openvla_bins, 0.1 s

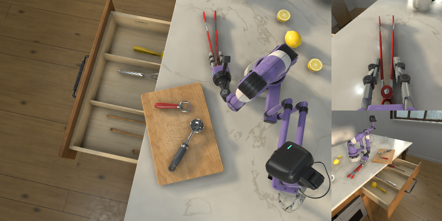R 207 -227 1062, -8 -82 56, 100 -9 2, 25. Camera 1161, -1 -24 -97

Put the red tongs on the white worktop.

128 128 129 128 128 128 138
